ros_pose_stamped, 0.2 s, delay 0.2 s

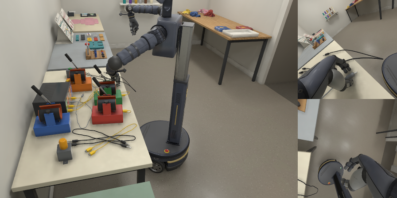R 441 -372 1131, -24 63 -74, -14 -77 -62, 28, tips 15 25 125, 24 68 125, 6 69 125, -10 40 66, -22 39 60. L 409 105 818, -8 -10 -99, -28 96 -7, 24, tips 14 -27 125, 24 -66 125, 6 -66 125, -10 -40 66, -21 -39 60. Base. Camera -279 1679 1711, 21 -83 -52, -96 -27 4
right_pose: {position: {x: 0.4409, y: -0.3716, z: 1.1311}, orientation: {x: -0.932, y: 0.027, z: 0.136, w: 0.336}}
right_gripper: {position: 0.0284}
right_thumb: {thumb_x: 0.0152, thumb_y: 0.0251, thumb_z: 0.1246}
right_index: {index_x: 0.0235, index_y: 0.0682, index_z: 0.1253}
right_middle: {middle_x: 0.0063, middle_y: 0.0689, middle_z: 0.1253}
right_ring: {ring_x: -0.0102, ring_y: 0.0400, ring_z: 0.0658}
right_little: {little_x: -0.0215, little_y: 0.0392, little_z: 0.0596}
left_pose: {position: {x: 0.4085, y: 0.1048, z: 0.8179}, orientation: {x: 0.141, y: -0.988, z: 0.042, w: 0.046}}
left_gripper: {position: 0.0239}
left_thumb: {thumb_x: 0.0144, thumb_y: -0.0273, thumb_z: 0.1248}
left_index: {index_x: 0.0238, index_y: -0.0661, index_z: 0.1253}
left_middle: {middle_x: 0.0064, middle_y: -0.0664, middle_z: 0.1253}
left_ring: {ring_x: -0.0099, ring_y: -0.0402, ring_z: 0.0661}
left_little: {little_x: -0.0213, little_y: -0.0394, little_z: 0.0597}
base: {forward: 0.0000, left: 0.0000, turn_left: 0.000}

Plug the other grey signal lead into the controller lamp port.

right_pose: {position: {x: 0.4408, y: -0.3716, z: 1.1310}, orientation: {x: -0.932, y: 0.027, z: 0.136, w: 0.336}}
right_gripper: {position: 0.0287}
right_thumb: {thumb_x: 0.0153, thumb_y: 0.0249, thumb_z: 0.1246}
right_index: {index_x: 0.0235, index_y: 0.0686, index_z: 0.1253}
right_middle: {middle_x: 0.0062, middle_y: 0.0684, middle_z: 0.1253}
right_ring: {ring_x: -0.0104, ring_y: 0.0406, ring_z: 0.0651}
right_little: {little_x: -0.0215, little_y: 0.0394, little_z: 0.0590}
left_pose: {position: {x: 0.4083, y: 0.1045, z: 0.8130}, orientation: {x: 0.141, y: -0.988, z: 0.042, w: 0.046}}
left_gripper: {position: 0.0084}
left_thumb: {thumb_x: 0.0151, thumb_y: -0.0351, thumb_z: 0.1242}
left_index: {index_x: 0.0239, index_y: -0.0575, index_z: 0.1253}
left_middle: {middle_x: 0.0064, middle_y: -0.0577, middle_z: 0.1253}
left_ring: {ring_x: -0.0100, ring_y: -0.0403, ring_z: 0.0658}
left_little: {little_x: -0.0211, little_y: -0.0394, little_z: 0.0597}
